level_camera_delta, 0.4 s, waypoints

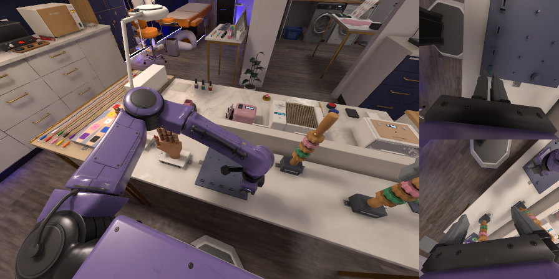R 373 222 75, 0 100 0, -65 0 76, 94. L 138 562 221, 0 100 -1, 30 0 96, 13. Base. Camera 617, 0 76 65, 100 0 0

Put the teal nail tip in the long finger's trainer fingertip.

R500500500 L500515501500500500500 B500500500
